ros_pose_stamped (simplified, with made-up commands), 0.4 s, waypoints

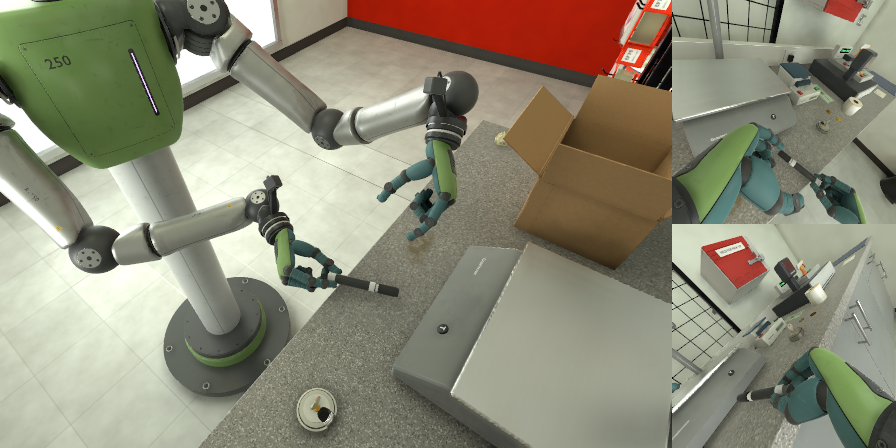R 566 181 34, 80 55 -23, 57 -82 1, 0, tips 19 35 124, 16 59 126, 5 33 102, -10 43 56, -22 42 51. L 602 299 157, -22 -74 -64, -97 8 24, 47, tips 15 -4 124, 15 -89 125, 6 -43 75, -10 -40 66, -21 -39 59. Camera 885 -30 597, -55 39 -74, 59 81 -2
right_pose: {position: {x: 0.5660, y: 0.1814, z: 0.0337}, orientation: {x: -0.749, y: -0.238, z: -0.591, w: 0.182}}
right_gripper: {position: 0.0000}
right_thumb: {thumb_x: 0.0191, thumb_y: 0.0346, thumb_z: 0.1237}
right_index: {index_x: 0.0156, index_y: 0.0594, index_z: 0.1256}
right_middle: {middle_x: 0.0053, middle_y: 0.0331, middle_z: 0.1020}
right_ring: {ring_x: -0.0100, ring_y: 0.0432, ring_z: 0.0556}
right_little: {little_x: -0.0217, little_y: 0.0416, little_z: 0.0507}
left_pose: {position: {x: 0.6015, y: 0.2992, z: 0.1572}, orientation: {x: 0.649, y: -0.631, z: 0.197, w: 0.377}}
left_gripper: {position: 0.0470}
left_thumb: {thumb_x: 0.0148, thumb_y: -0.0040, thumb_z: 0.1242}
left_index: {index_x: 0.0151, index_y: -0.0888, index_z: 0.1254}
left_middle: {middle_x: 0.0060, middle_y: -0.0433, middle_z: 0.0748}
left_ring: {ring_x: -0.0096, ring_y: -0.0402, ring_z: 0.0660}
left_little: {little_x: -0.0211, little_y: -0.0388, little_z: 0.0592}

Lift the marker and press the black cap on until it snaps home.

right_pose: {position: {x: 0.5708, y: 0.1848, z: 0.0100}, orientation: {x: -0.757, y: -0.225, z: -0.588, w: 0.176}}
right_thumb: {thumb_x: 0.0201, thumb_y: 0.0647, thumb_z: 0.1098}
right_index: {index_x: 0.0218, index_y: 0.0288, index_z: 0.1102}
right_middle: {middle_x: 0.0051, middle_y: 0.0322, middle_z: 0.1010}
right_ring: {ring_x: -0.0101, ring_y: 0.0435, ring_z: 0.0554}
right_little: {little_x: -0.0213, little_y: 0.0416, little_z: 0.0508}
left_pose: {position: {x: 0.5949, y: 0.3024, z: 0.1590}, orientation: {x: 0.651, y: -0.644, z: 0.186, w: 0.358}}
left_thumb: {thumb_x: 0.0147, thumb_y: -0.0042, thumb_z: 0.1243}
left_index: {index_x: 0.0151, index_y: -0.0890, index_z: 0.1254}
left_middle: {middle_x: 0.0060, middle_y: -0.0432, middle_z: 0.0753}
left_ring: {ring_x: -0.0096, ring_y: -0.0402, ring_z: 0.0661}
left_little: {little_x: -0.0211, little_y: -0.0388, little_z: 0.0589}
